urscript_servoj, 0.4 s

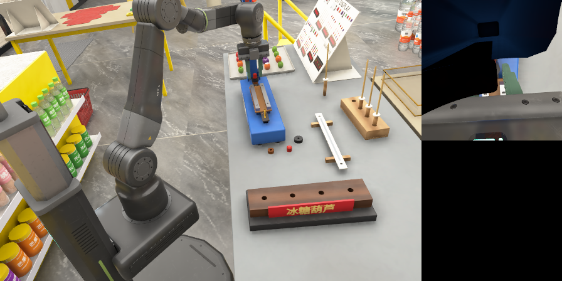R joints -7 40 61 0 79 -39, 647 3 108, 0 0 -100, 72 -70 0, 33. Torso joints 328. Base. Camera -206 -726 664, 50 63 -60, 70 -70 -15
servoj([-0.1164, 0.6979, 1.0630, 0.0014, 1.3793, -0.6858])
rq_move(179)
set_torso([0.328])
set_base([0.000, 0.000, 0.0000])

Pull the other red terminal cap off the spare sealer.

servoj([-0.1151, 0.6973, 1.0624, 0.0013, 1.3807, -0.6870])
rq_move(255)
set_base([0.000, 0.000, -0.0001])
